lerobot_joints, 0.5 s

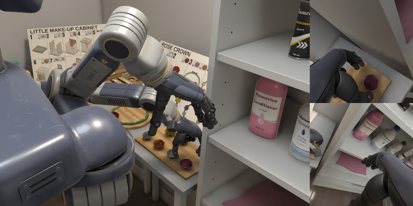R joints -62 97 23 127 -113 -111 -48, 300 -211 337, 0 0 -100, 91 -42 0, 96, tips 15 -12 123, 21 106 124, 4 106 125, -13 107 122, -28 104 102. L joints 8 71 -80 83 47 -68 40, 520 -92 73, -1 1 -100, -83 56 1, 62, tips 15 -9 124, 23 -85 126, 6 -85 125, -10 -40 66, -22 -39 59. Torso joints 521. Base. Camera -132 -530 678, 66 59 -48, 67 -75 0
{"right_j1.pos": -62.4, "right_j2.pos": 96.9, "right_j3.pos": 22.6, "right_j4.pos": 126.9, "right_j5.pos": -112.5, "right_j6.pos": -111.0, "right_j7.pos": -48.4, "right_grip.pos": 100, "right_thumb_x.pos": 15.0, "right_thumb_y.pos": -12.1, "right_thumb_z.pos": 123.1, "right_index_x.pos": 21.1, "right_index_y.pos": 105.7, "right_index_z.pos": 124.2, "right_middle_x.pos": 4.0, "right_middle_y.pos": 106.3, "right_middle_z.pos": 125.3, "right_ring_x.pos": -12.5, "right_ring_y.pos": 106.7, "right_ring_z.pos": 121.6, "right_little_x.pos": -28.1, "right_little_y.pos": 104.4, "right_little_z.pos": 102.2, "left_j1.pos": 8.4, "left_j2.pos": 70.8, "left_j3.pos": -80.1, "left_j4.pos": 82.7, "left_j5.pos": 46.6, "left_j6.pos": -68.1, "left_j7.pos": 40.3, "left_grip.pos": 64, "left_thumb_x.pos": 15.0, "left_thumb_y.pos": -8.5, "left_thumb_z.pos": 124.4, "left_index_x.pos": 23.5, "left_index_y.pos": -85.1, "left_index_z.pos": 125.5, "left_middle_x.pos": 6.1, "left_middle_y.pos": -85.0, "left_middle_z.pos": 125.2, "left_ring_x.pos": -9.9, "left_ring_y.pos": -40.2, "left_ring_z.pos": 65.8, "left_little_x.pos": -21.6, "left_little_y.pos": -39.3, "left_little_z.pos": 59.0, "t1.pos": 520.9, "forward.pos": 0.0, "left.pos": 0.0, "turn_left.pos": 0.0}

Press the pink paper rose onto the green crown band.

{"right_j1.pos": -62.4, "right_j2.pos": 96.9, "right_j3.pos": 22.6, "right_j4.pos": 127.0, "right_j5.pos": -112.5, "right_j6.pos": -111.0, "right_j7.pos": -48.4, "right_grip.pos": 100, "right_thumb_x.pos": 14.9, "right_thumb_y.pos": -12.0, "right_thumb_z.pos": 123.1, "right_index_x.pos": 21.1, "right_index_y.pos": 105.6, "right_index_z.pos": 124.3, "right_middle_x.pos": 3.9, "right_middle_y.pos": 106.3, "right_middle_z.pos": 125.3, "right_ring_x.pos": -12.6, "right_ring_y.pos": 106.7, "right_ring_z.pos": 121.6, "right_little_x.pos": -28.2, "right_little_y.pos": 104.3, "right_little_z.pos": 102.2, "left_j1.pos": 8.7, "left_j2.pos": 70.4, "left_j3.pos": -80.4, "left_j4.pos": 82.7, "left_j5.pos": 46.2, "left_j6.pos": -67.5, "left_j7.pos": 40.2, "left_grip.pos": 64, "left_thumb_x.pos": 15.0, "left_thumb_y.pos": -8.6, "left_thumb_z.pos": 124.4, "left_index_x.pos": 23.5, "left_index_y.pos": -85.0, "left_index_z.pos": 125.5, "left_middle_x.pos": 6.0, "left_middle_y.pos": -84.9, "left_middle_z.pos": 125.2, "left_ring_x.pos": -10.0, "left_ring_y.pos": -40.4, "left_ring_z.pos": 65.6, "left_little_x.pos": -21.4, "left_little_y.pos": -39.3, "left_little_z.pos": 59.1, "t1.pos": 521.1, "forward.pos": 0.0, "left.pos": 0.1, "turn_left.pos": 0.0}
